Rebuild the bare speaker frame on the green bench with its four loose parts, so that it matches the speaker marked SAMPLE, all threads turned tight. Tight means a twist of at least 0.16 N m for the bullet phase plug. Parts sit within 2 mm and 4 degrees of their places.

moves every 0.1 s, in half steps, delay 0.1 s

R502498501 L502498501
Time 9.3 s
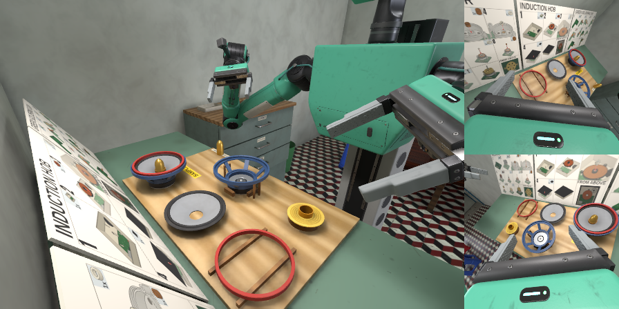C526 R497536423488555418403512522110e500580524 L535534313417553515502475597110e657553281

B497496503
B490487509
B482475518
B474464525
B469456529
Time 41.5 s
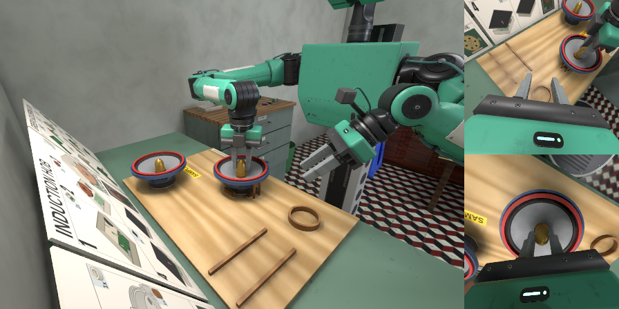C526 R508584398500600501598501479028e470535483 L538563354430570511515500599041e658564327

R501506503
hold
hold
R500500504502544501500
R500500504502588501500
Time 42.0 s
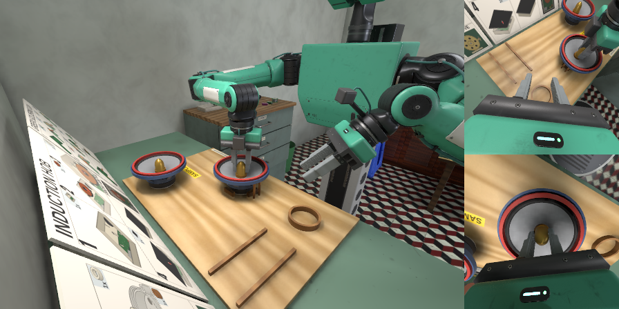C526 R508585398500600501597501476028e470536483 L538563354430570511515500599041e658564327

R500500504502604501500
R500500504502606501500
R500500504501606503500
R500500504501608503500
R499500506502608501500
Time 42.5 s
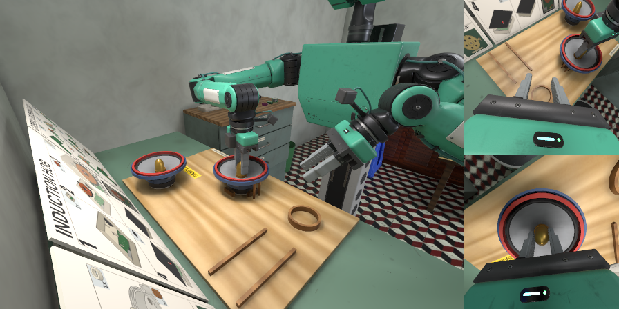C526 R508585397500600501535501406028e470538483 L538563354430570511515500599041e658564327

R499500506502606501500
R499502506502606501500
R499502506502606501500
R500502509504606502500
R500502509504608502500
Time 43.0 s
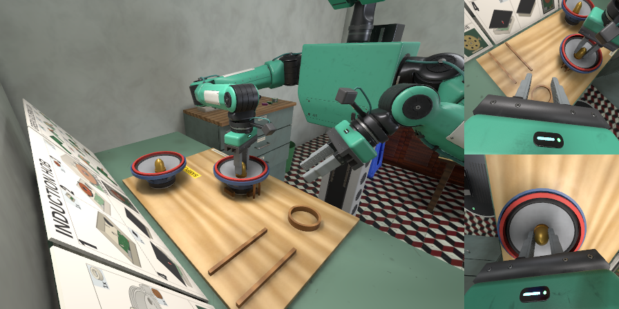C526 R508585397500600500440500420028e471541483 L538563354430570511515500599041e658564327

R500502509502608501500
R500502509502606501500
R502502510502606501500
R502502510502606501500
R502502510504608502500e498492499
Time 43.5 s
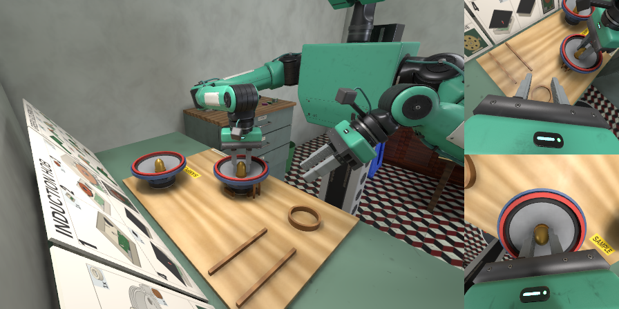C526 R507585397500600500400500506028e472545483 L538563354430570511515500599041e658564327

R503502508504608502500e497486496
R503502508504606502500
R503502508502606501500
R504502509502606501500 L501498503
R504502509502606501500e500490496
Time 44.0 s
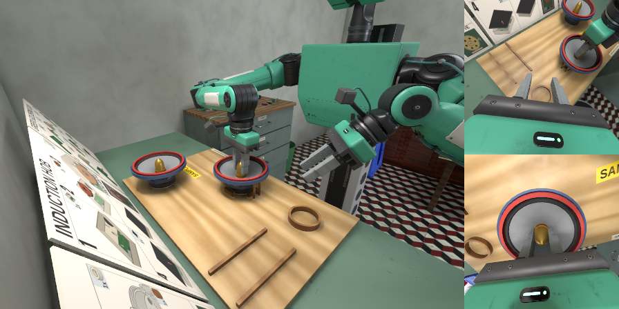C526 R507585397500600500452500587028e472545483 L538563354430570511515500599041e658564327

R505502507502606501500e497482496
R505502507503608499500
R504502506503606499500
R504502506502598501500
R504502506502564501500
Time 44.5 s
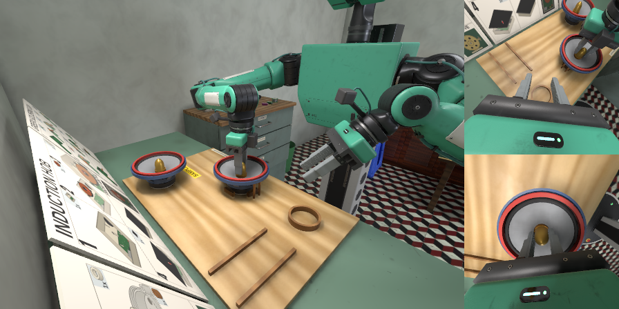C526 R507585397499600501546500589028e472544483 L538563354430570511515500599041e658564327

hold
hold
hold
R504502505501500498511
hold
hold
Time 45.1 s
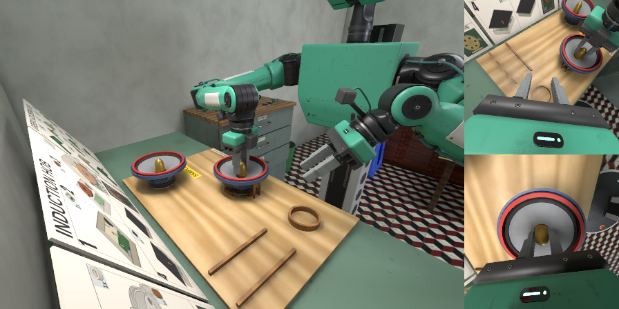C526 R507585398500600501562500578032e472545483 L538563354430570511515500599041e658564327

hold
R499498502500474500500
R499498502500432500500
R501498503500402500500
R501498503501392498500
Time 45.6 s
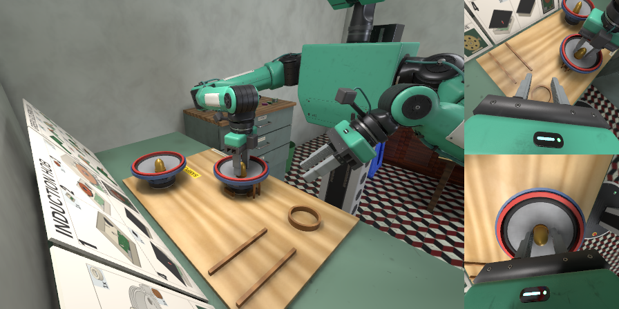C526 R507586398500600501543499590039e472545482 L538563354430570511515500599041e658564327

R501498503501390498500
R499498502498390499500
R501496503498392499500
R501498503499392497500
R502498501501392498500
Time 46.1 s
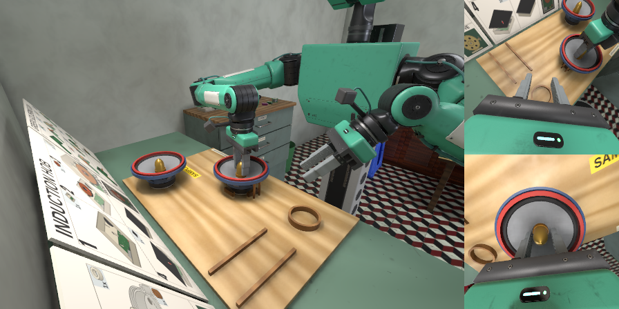C526 R507586398499600501446499584039e471541483 L538563354430570511515500599041e658564327

R500498500500392500500
R502498501498390499500
R501498503499390497500
R501498503501390498500
R499498502500392500500
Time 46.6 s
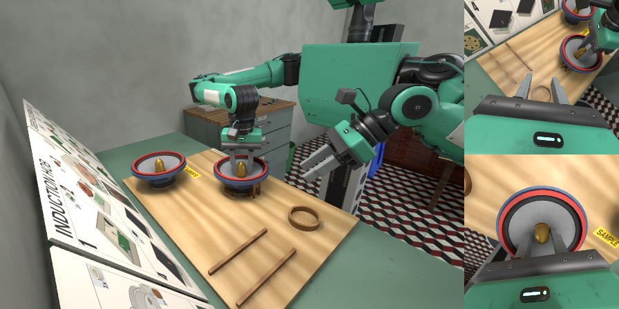C526 R508586398500600501400500498039e470538483 L538563354430570511515500599041e658564327

R501498503499392497500
R501498503499392497500
R501498503501392498500
R501498503500390500500
R500498500498390499500e499484497
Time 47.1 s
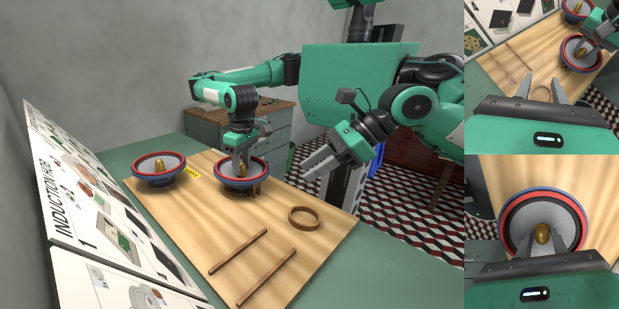C526 R508586398500600502449501414039e470536483 L538563354430570511515500599041e658564327

R500498500499390497500
R501498503501392498500
R501498503500392500500
R501498503500392500500
R501498503501392498500
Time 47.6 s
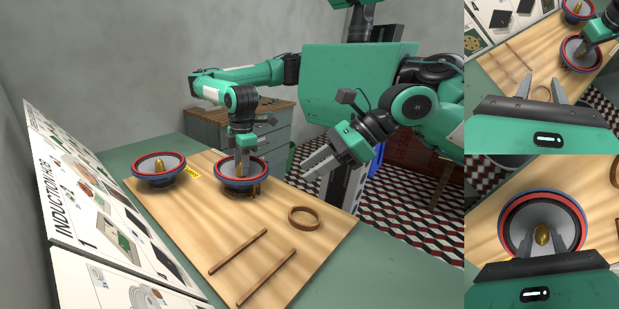C526 R508586398499600501547501412039e470533483 L538563354430570511515500599041e658564327

R501498503501392498500
R499498502498392499500
R499498502498416499500
R501498503500458500500
hold
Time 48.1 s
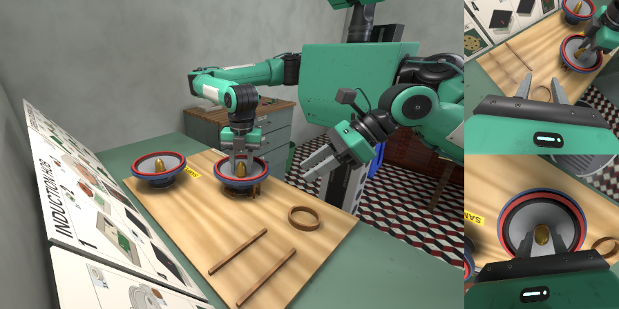C526 R507586398500600501599500487039e470532483 L538563354430570511515500599041e658564327

hold
R499498502500500500494
hold
R501498503500500500494
hold
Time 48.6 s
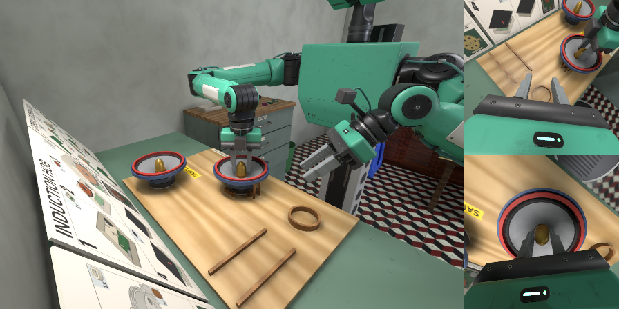C526 R507586398500600501600501492033e470531483 L538563354430570511515500599041e658564327

R501500503500500500494
hold
hold
hold
R499500502500526500494
R499500502500568500500
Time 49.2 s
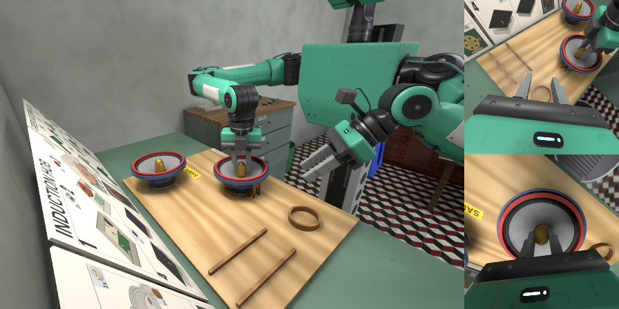C526 R508586398500600501599501490027e470532483 L538563354430570511515500599041e658564327

R499500502499598502500
R499500502499608502500
R499500502499610502500
R498500504501610503500
R498500504501608503500
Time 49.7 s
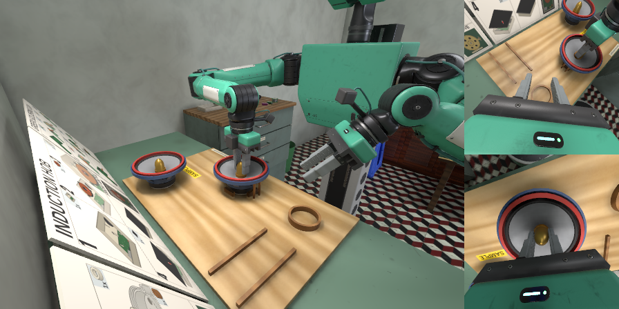C526 R508586397500600501552501415027e470533483 L538563354430570511515500599041e658564327

R498500504501608503500
R498500504501610503500
R500500504501610503500e501502498
R499500506501610503500
R499500506501608503500
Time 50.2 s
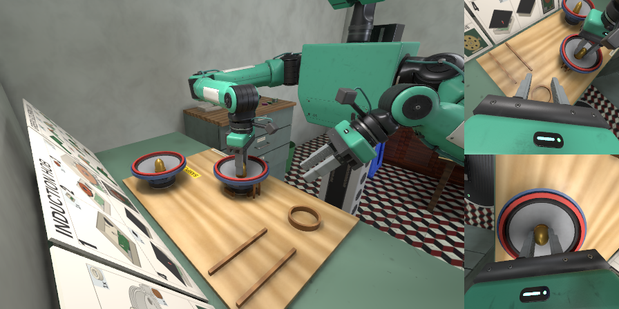C526 R508586397500600501455501411027e470535482 L538563354430570511515500599041e658564327

R499500506501608503500
R501500507501610503500
R501500507501610503500
R501500507501608503500
R501500507501608503500
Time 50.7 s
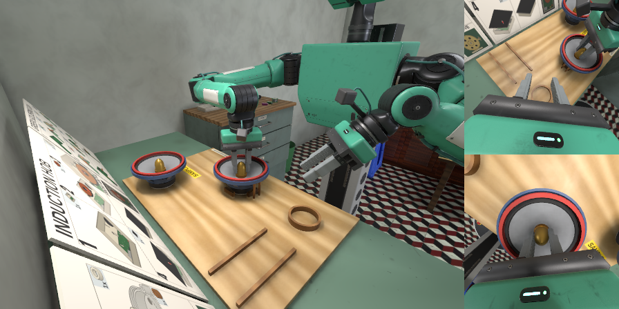C526 R507586397500600501400500492027e470538482 L538563354430570511515500599041e658564327

R501500507501610503500
R504500506501608503500
R504500506503608504500
R504500506503608504500
R504500506504610502500
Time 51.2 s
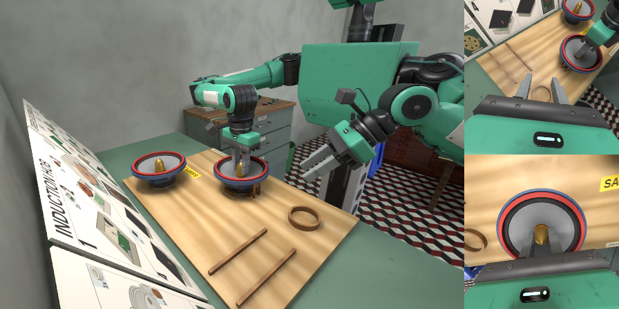C526 R507586397500600500441500581027e471541483 L538563354430570511515500599041e658564327

R504500506504608502500
R504500506504608502500
R504500505504608502500
R504500505504608502500
R503500504502584501500
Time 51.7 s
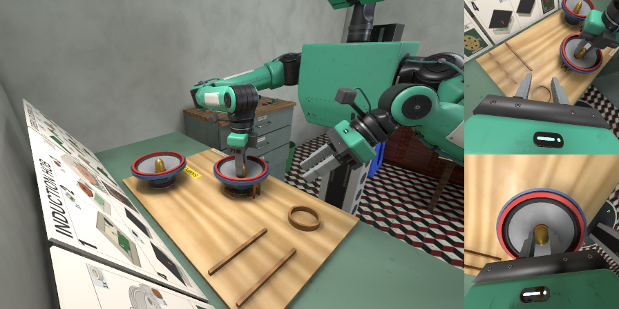C526 R507586397499600500537500593027e472545483 L538563354430570511515500599041e658564327

R503500504503542499500
hold
hold
R503500504501500498512
hold
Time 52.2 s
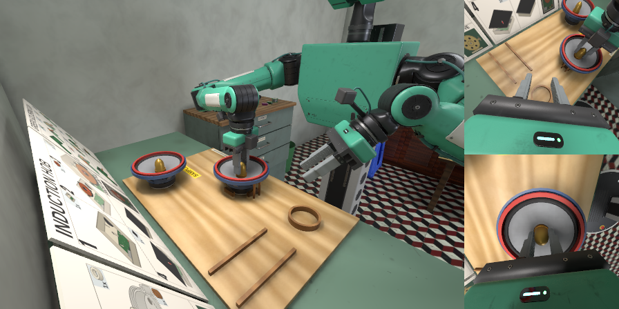C526 R507586397499600501562500578028e472546482 L538563354430570511515500599041e658564327

hold
hold
R501498503500492500500
R501498503500454500500e497486496
R499498502500414500500
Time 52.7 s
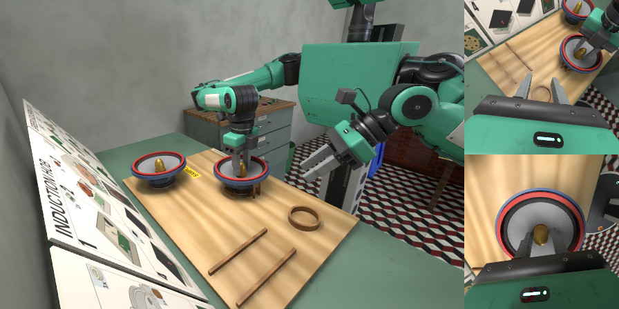C526 R508586398500600501557499582039e472546482 L538563354430570511515500599041e658564327

R499498502501396498500
R502498501501392498500
R502498501498392499500
R501498503498390499500
R501498503501390498500
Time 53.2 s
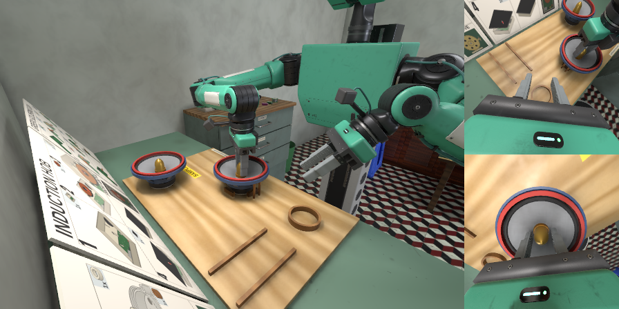C526 R508586398500600501464499593039e471542482 L538563354430570511515500599041e658564327

R501498503501392498500
R501498503499392497500
R499498502498392499500
R499498502498390499500
R501498503501390498500
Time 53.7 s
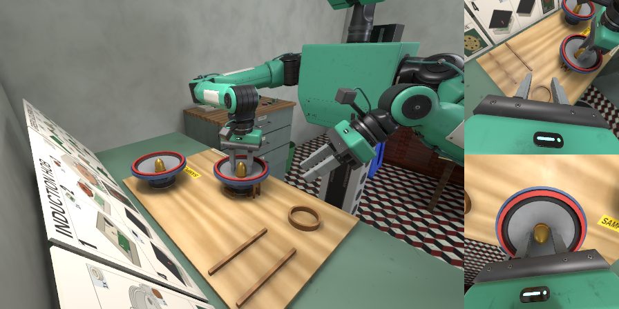C526 R507586398499600501402499518039e471539483 L538563354430570511515500599041e658564327

R501498503501392498500
R502496501498392499500
R502498501498392499500
R501498503501392498500
R501498503501390498500
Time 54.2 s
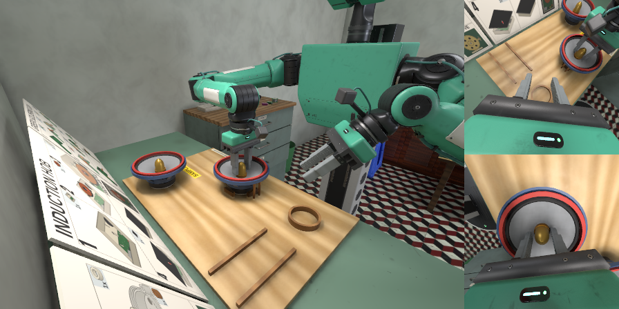C526 R508586398499600501433500426039e470537483 L538563354430570511515500599041e658564327

R499498502499392497500
R499498502498390499500e499484497
R501498503500390500500
R501498503500390500500
R502498501501392498500
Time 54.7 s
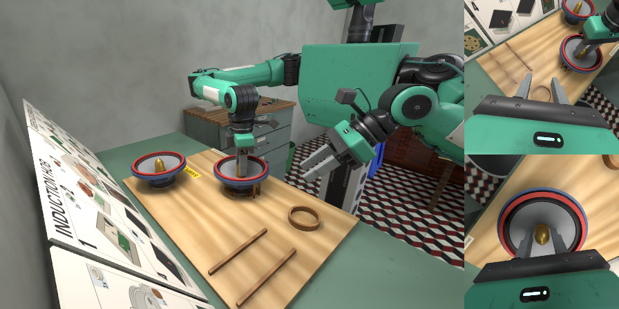C526 R508586398499600501528502404039e470533483 L538563354430570511515500599041e658564327

R501498503501392498500
R501498503501392498500
R501498503500392500500
R499498502498398499500
R499498502500436500500
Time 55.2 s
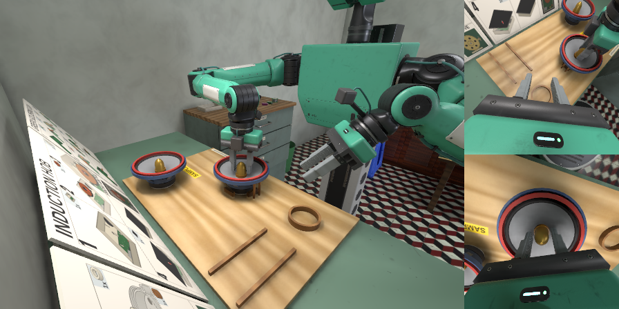C526 R508586398499600501596501473039e470532482 L538563354430570511515500599041e658564327

R501498503500478500500
R501498503500496500500
R501498503500500500494
hold
hold
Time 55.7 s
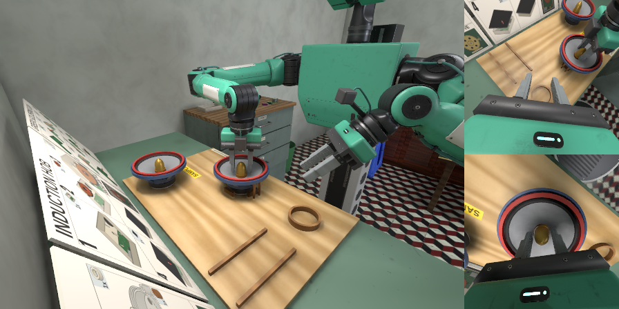C526 R508586398499600501600501492033e470531483 L538563354430570511515500599041e658564327

R501498503500500500494
hold
R501498503500500500494
hold
hold
R501498503500508500500
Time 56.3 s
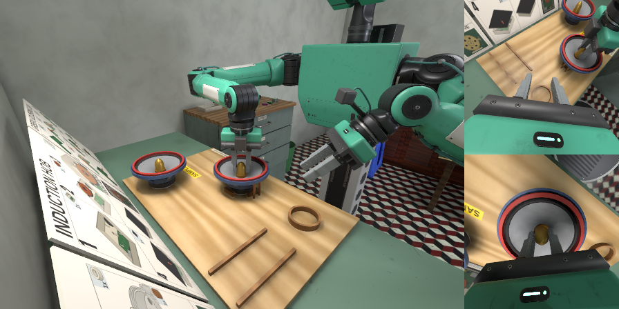C526 R507586398499600502600501491028e470531483 L538563354430570511515500599041e658564327

R501498503500544500500
R501498503500586500500
R501498503499606502500
R501498503499608502500
R499498502499608502500
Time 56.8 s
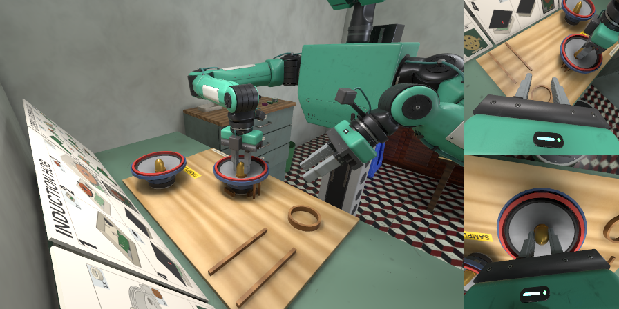C526 R508586398500600501582501442028e470533483 L538563354430570511515500599041e658564327

R499498502501608503500
R498500504501608503500
R498500504501610503500
R498500504501610503500
R500500504501608503500e502502496
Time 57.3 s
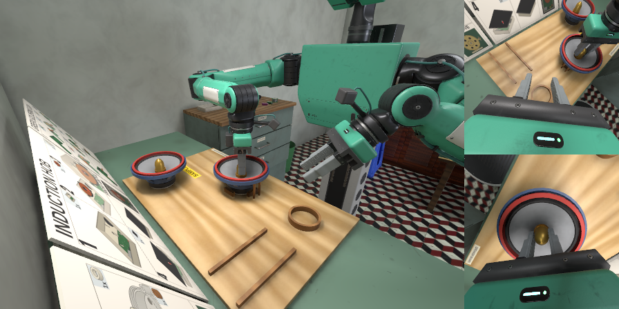C526 R508586397500600501494501400028e470535483 L538563354430570511515500599041e658564327

R500500504501608503500
R500500504502608501500
R499500506502610501500
R499500506502610501500
R501500507502608501500
